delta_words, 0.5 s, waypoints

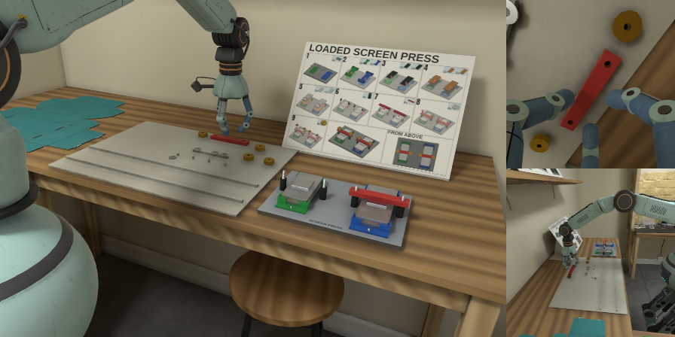R -52 377 1063, 0 100 0, 42 0 91, 36, tips 0 -27 147, 22 13 147, -22 13 146. Base. Camera 424, 1 42 91, 100 -3 0

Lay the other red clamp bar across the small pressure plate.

R down 25 away 1 tipaway 0 open 1t500500500i500500500m500500500 B500500500
